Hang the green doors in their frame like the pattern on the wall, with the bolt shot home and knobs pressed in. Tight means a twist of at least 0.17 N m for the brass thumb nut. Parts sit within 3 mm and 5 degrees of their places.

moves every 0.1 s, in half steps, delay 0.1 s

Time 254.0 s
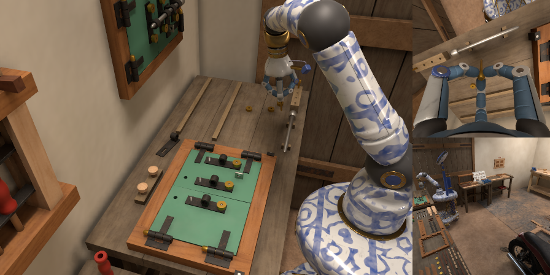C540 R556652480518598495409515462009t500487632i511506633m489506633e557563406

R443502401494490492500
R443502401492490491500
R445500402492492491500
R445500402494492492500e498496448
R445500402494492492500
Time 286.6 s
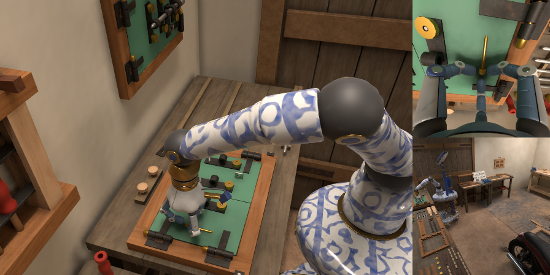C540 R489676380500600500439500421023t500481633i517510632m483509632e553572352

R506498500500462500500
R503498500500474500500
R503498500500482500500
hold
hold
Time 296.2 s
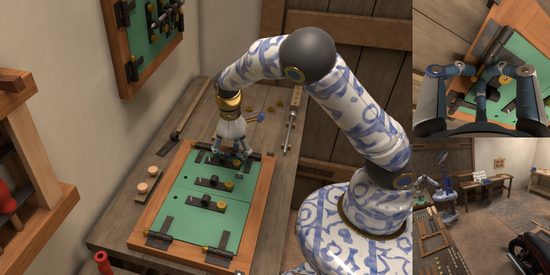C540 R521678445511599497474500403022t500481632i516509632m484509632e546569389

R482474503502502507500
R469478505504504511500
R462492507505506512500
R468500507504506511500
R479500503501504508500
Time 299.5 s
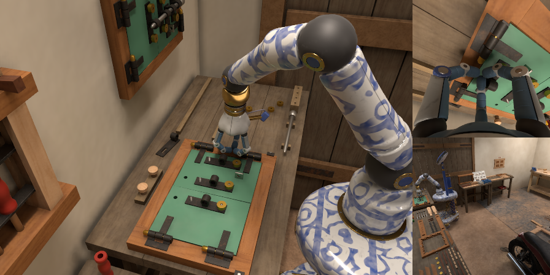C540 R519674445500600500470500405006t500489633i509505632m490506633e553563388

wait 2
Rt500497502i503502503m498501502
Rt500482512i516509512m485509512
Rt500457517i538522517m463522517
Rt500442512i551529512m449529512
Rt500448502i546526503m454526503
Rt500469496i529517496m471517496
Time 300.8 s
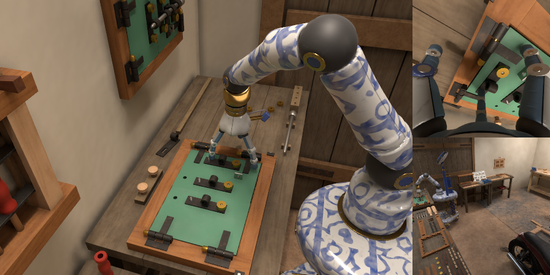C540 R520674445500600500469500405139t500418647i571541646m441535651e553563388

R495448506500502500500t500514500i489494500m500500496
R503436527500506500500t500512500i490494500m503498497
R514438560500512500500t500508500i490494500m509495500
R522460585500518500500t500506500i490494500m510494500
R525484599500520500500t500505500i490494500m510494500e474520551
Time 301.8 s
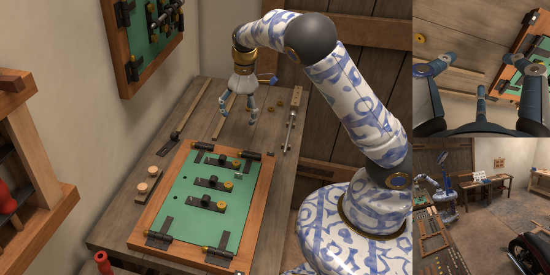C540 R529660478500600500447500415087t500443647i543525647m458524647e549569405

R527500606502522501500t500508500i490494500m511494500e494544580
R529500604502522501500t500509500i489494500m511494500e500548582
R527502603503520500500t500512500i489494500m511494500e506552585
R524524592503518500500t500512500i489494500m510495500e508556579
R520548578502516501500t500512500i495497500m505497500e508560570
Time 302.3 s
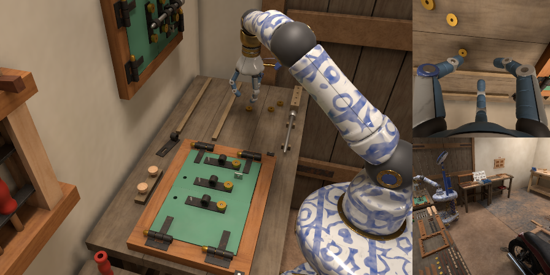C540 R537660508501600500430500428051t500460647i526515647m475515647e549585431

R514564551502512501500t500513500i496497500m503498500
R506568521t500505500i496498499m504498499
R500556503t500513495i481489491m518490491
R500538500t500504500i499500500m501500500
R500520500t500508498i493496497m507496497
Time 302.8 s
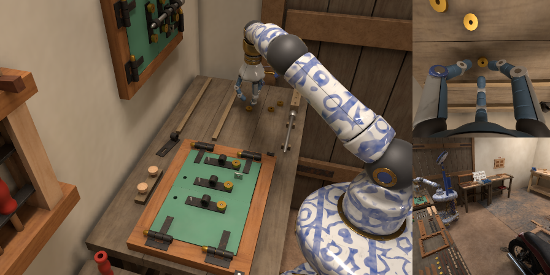C540 R539675517500600500426500433028t500473646i517510645m484510645e549593439

Rt500499502i509505504m491505504
hold
hold
hold
hold
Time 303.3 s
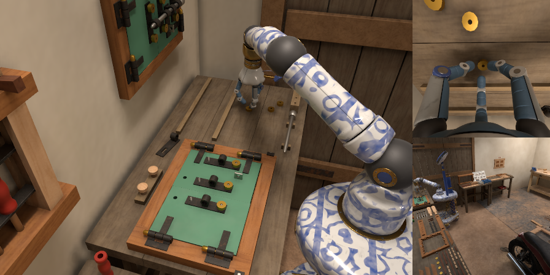C540 R539678517500600500426500433029t500477646i519511646m481511646e548594439

hold
R498512499
R498526496
R498528496
R498520496
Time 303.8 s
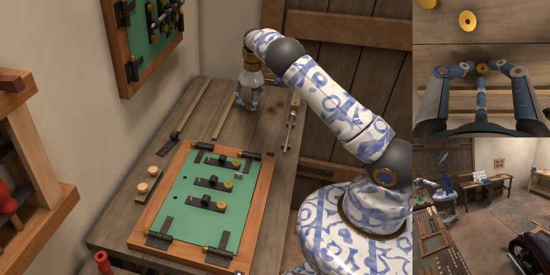C540 R539681517500600500426500433031t500477646i520512647m480512647e548595439

R500512497
hold
R500500500
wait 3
Rt500505500i495497500m504497500
hold
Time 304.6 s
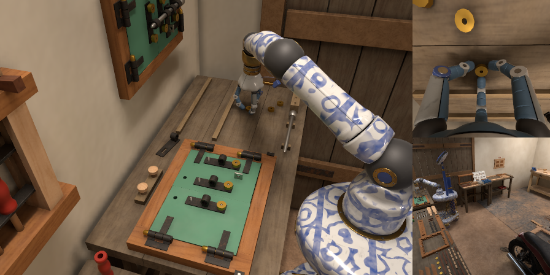C540 R539683516500600500426500433030t500477646i520512647m480512647e547596439

Rt500505500i495497500m505497500
Rt500505500i495497500m505497500
Rt500501500i498499499m502499499
Rt500504498i493496497m506496497
Rt500508496i489494494m511494494
Rt500510495i487492493m513493493
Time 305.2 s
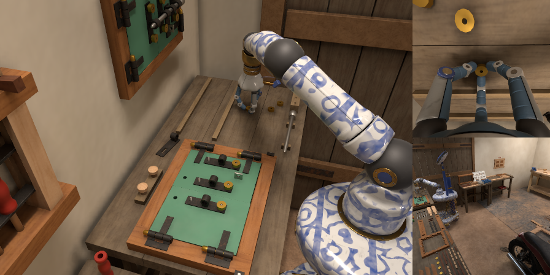C540 R539683516500600500426500433021t500482647i516509647m484509647e547596439

hold
hold
R500472500
R498442499e504480490
R495418490500498500500e503468481
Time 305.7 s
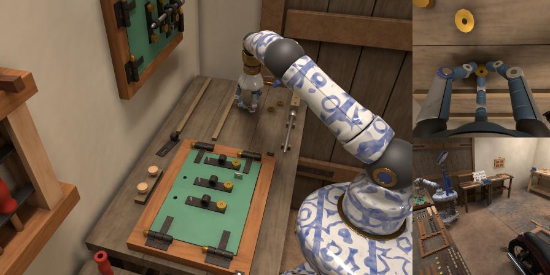C540 R539681517500600500426500433019t500483646i515509647m485509646e548595439

R489412480500496500500e504458471
R478430452500492500500e497450452
R465458425498488499500e487452433
R457480409498486499500e483456425
R454494407498486499500e485460423
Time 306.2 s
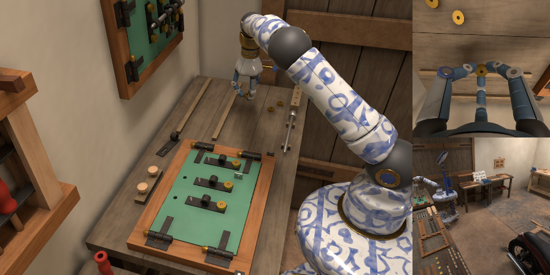C540 R534663507500600501430500429019t500483646i515509647m485509646e547583428

R454500404498484499500e489464424
R455500405498484499500e495468427
R455498405500484500500e498472429
R454498407500484500500
R455500405498484499500
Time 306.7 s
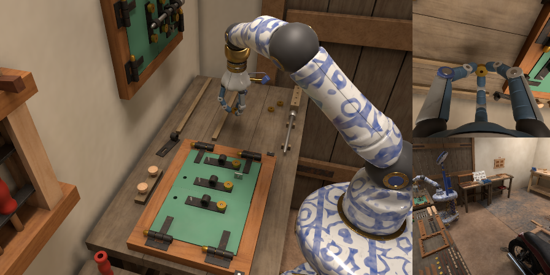C540 R522662482500600501440501420019t500483646i515509647m485509646e544574407

R455500405498486499500
R455500405498486499500e506484441
R455500405497484500500e506488441
R455500408499484502500
R458502414500486500500
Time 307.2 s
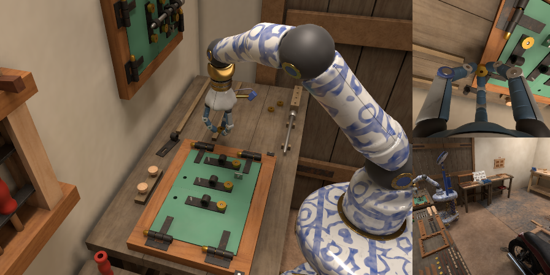C540 R509663456501600501452501412019t500483646i515509647m485509646e546568391

R467518431498490499500
R477534453498492499500
R488536477
R497528492
R500516497
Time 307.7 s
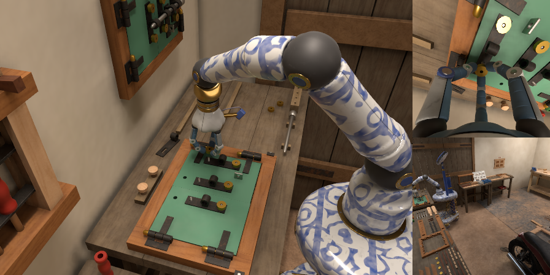C540 R502669441501600501460501408019t500483646i515509647m485509646e545569383

R500504500e495504496
hold
hold
hold
hold
hold
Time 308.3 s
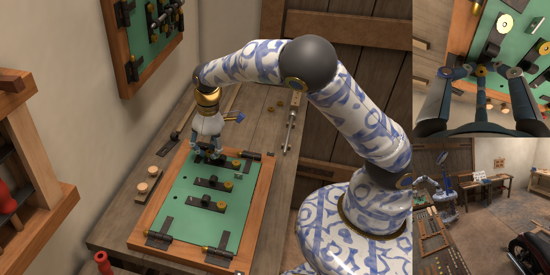C540 R501670440501600500460501408019t500483646i515509647m485509646e545570383

R498506499498500499500
R498512499498500496500i487493492m511494494
R498514499
R498510499
R500510500
R500510500
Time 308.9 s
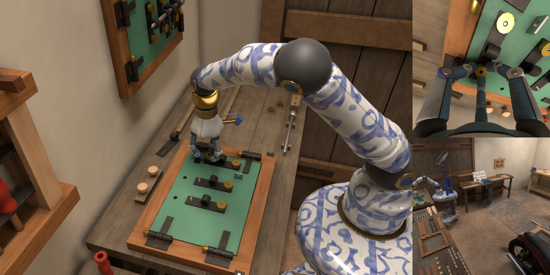C540 R501673440503600500460501408019t500483646i515509646m484509646e543571384

R500506500
hold
hold
R500502500500540500500
R502502501500582500500e483518483
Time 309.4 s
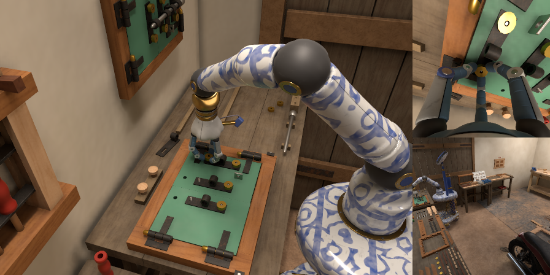C540 R501674440502600500458501409019t500483646i515509646m485509646e542572384

R502500501500598500500
R500500500500594500500
R500502500500560500500e488516487
R500502500500522500500
hold
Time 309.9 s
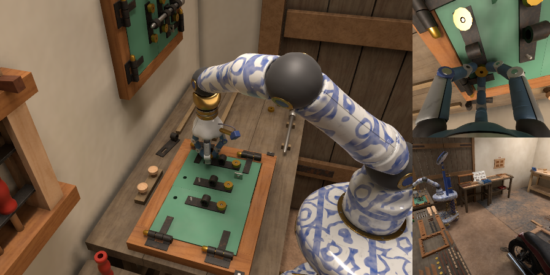C540 R501674440502600498409501458019t500483646i516509646m485509646e539576379

hold
Rt500504498i493496497m505497498
Rt500499500i499500500m501500500
Ri501500500m499500500
Rt500499500i501501500m499501500
Rt500498500i502501500m498501500
R500500500t500497500i502501500m498501500
Ri502501500m498501500
Rt500498500m498501500
Rt500498500i501501500
Ri501501500m498501500
hold
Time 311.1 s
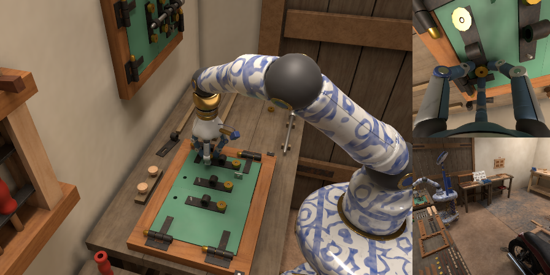C540 R501674440501600498409501458029t500477646i520511646m481512646e539576379

hold
hold
R501480498502500501500t500505500i495498500m504497500
R501462498503494503500t500510500i490495500m509494500
R501470498503456503500t500511500m509494500
R500490500502416501500t500504498i494496497m506497497e519478514
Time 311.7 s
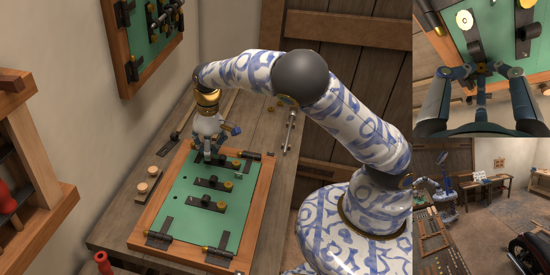C540 R501669440500600500412500453018t500484646i515509647m485509647e541574378

R500500500500398500500t500516491i479488486m520488487e517482523
R501500498500394500500t500501500i499499500m501499500
R500500500500394500500t500510496i488493493m512493493e519482527
R500500500500394500500t500504498i494497497m506497497
R500500500500394500500t500497502i504502503m497503503
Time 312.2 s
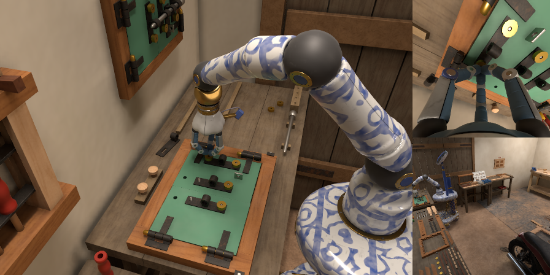C540 R501669440500600500486500401000t500492644i506503643m494503643e546568384

R500498500498396499500t500498502i501501502m498502502
R500500500498410499500i501501501m499501501e523484538
R500500500499428502500t500501500i497499499m502499499e529482546
R501500498499436502500t500499501i502501502m498501502e542480568
R501498498500454500500i503502502m498501502e539484565
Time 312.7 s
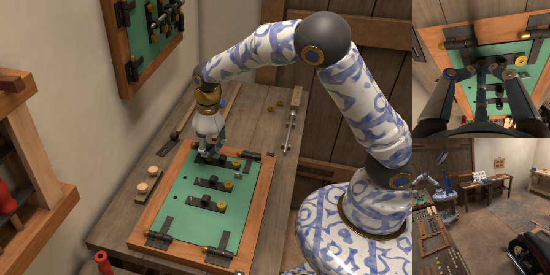C540 R501669440500600500563500422002t500490646i507504645m492504645e552564394

R499496502502478501500
hold
hold
R500502500
R500512500
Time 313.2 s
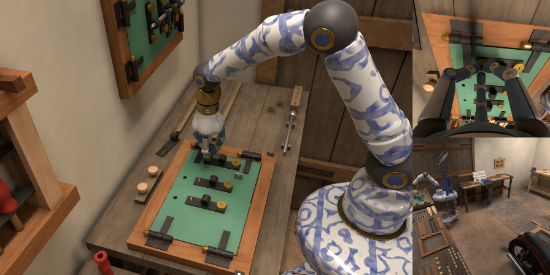C540 R501669440500600501574500433007t500489647i510506647m490506647e558561402

R500520500498508499500
R500516500500550500500e495506509
R500510500500594500500
R500510500500618500500
R500510500500624500500t500499500
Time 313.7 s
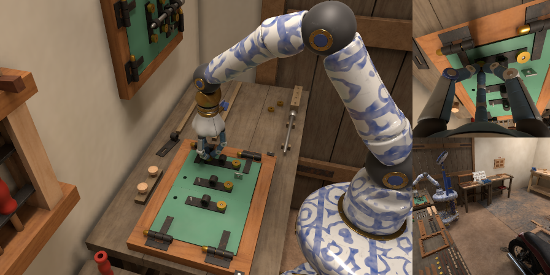C540 R501671440500600500537500407007t500489646i510506646m490506646e557562402

R500510500500624500500
R500510500498622499500e478510473
R502510501498622499500t500499501e477512469
R502510501501624498500
R503510500501624498500
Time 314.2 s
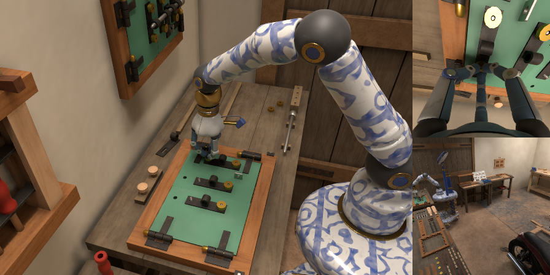C540 R501671440499600500433499426006t500489646i510505646m490506646e553564396

R501510498500624500500
R501510498498622499500
R501510498498622499500e474520469
R501510498498624499500t500498501e472522465
R501510498501624498500m499500501
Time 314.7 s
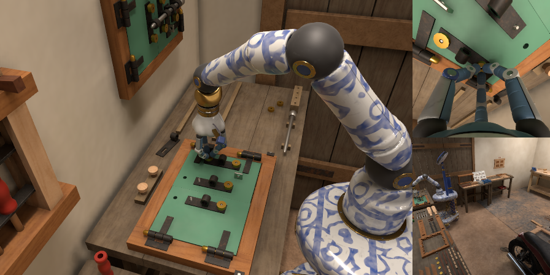C540 R501671440499600500404500527006t500489646i510506646m490506646e548567389

R501510498501622498500
R501510498500622500500t500497501
R501510498500624500500i500500501e472530468
R500510500498624499500t500497502m499499501e469534465
R500510497500624500500i500501501e471534467
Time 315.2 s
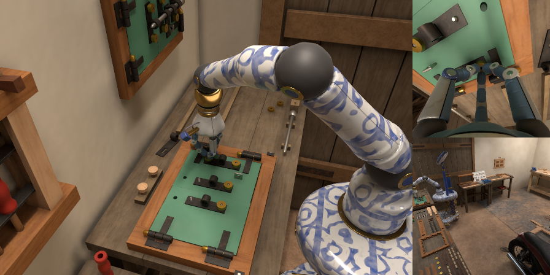C540 R501671440500600500483500598006t500489646i510505646m491506646e543572380

R501510498500622500500e474534469
R498510499500622500500e475538471
R498510499500624500500e474540472
R498510499500624500500t500497501i500502501e475540473
R498510499501622498500m498500501e476540476
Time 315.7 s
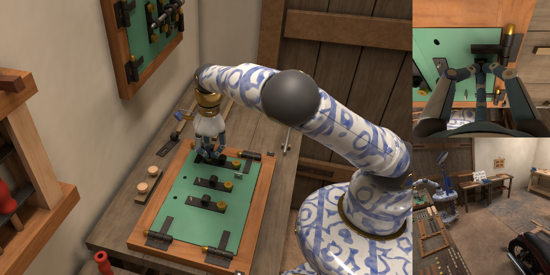C540 R501671440499600500581501559006t500489647i510505647m491506647e536580372

R499510502501622498500e477542478
R499508502500614500500i501502501m498500501e477540480
R499502502500574500500
R497494500500522500500t500497501i501503501
R498492499500456500500t500501500
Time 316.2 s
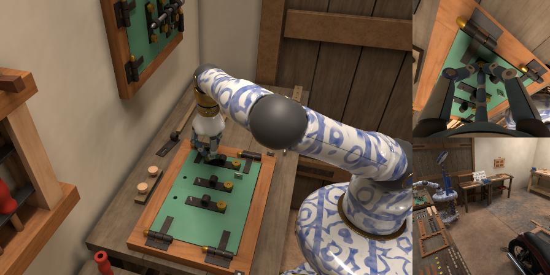C540 R501671440500600500597500477009t500486648i510506647m489506647e532588367

R500496500500406500500t500502499i501500500
R500500500500384500500i500499499m501500499e518466519
R500500500500380500500
R501498498500378500500
R500498500500378500500e523466525
